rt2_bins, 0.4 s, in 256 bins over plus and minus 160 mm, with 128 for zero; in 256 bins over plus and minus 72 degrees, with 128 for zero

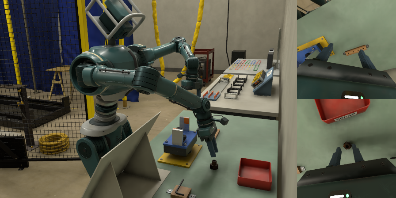R 551 -72 897, 29 0 -96, 0 -100 0, 34. L 358 248 1013, 0 0 -100, 57 82 0, 80. Base. Camera 755 -1127 1434, -41 87 -27, 91 42 -3

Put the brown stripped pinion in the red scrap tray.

0 129 127 103 128 128 128 176 128 128 128 128 128 128 69 128 128 128
